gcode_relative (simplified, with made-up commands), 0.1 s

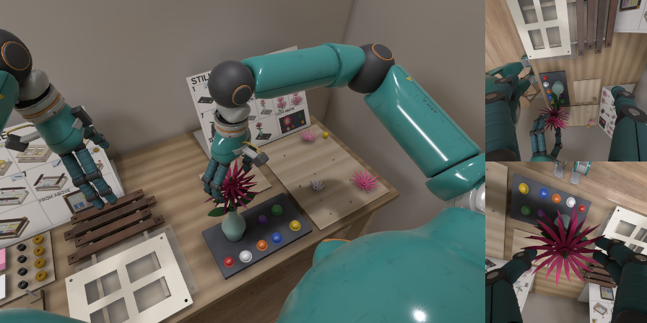R 391 67 264, 0 4 -100, -36 93 3, 81, tips 0 -51 146, 12 48 147, -12 47 147. L 477 291 343, -4 -19 -98, 98 -18 -1, 126, tips 0 75 145, 12 -74 147, -12 -74 147. Base. Camera 47 227 750, 58 -32 -75, -49 -87 -1

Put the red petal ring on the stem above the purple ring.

T1 G91 G1 X-0.6 Y0.4 Z-4.6 A0.0 B0.0 C0.0 S78.1
